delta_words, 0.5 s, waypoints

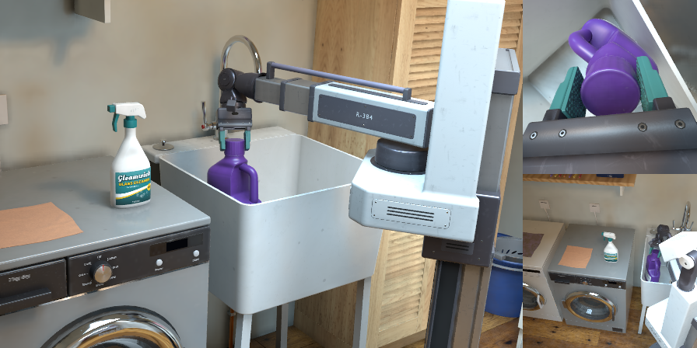R -42 611 2008, 8 90 -43, -99 1 -16, 57. Base. Camera 723, 2 32 95, 100 -5 0

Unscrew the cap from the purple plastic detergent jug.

R right 5 up 5 away 4 tipnear 3 cw 11 close 9 B500500500
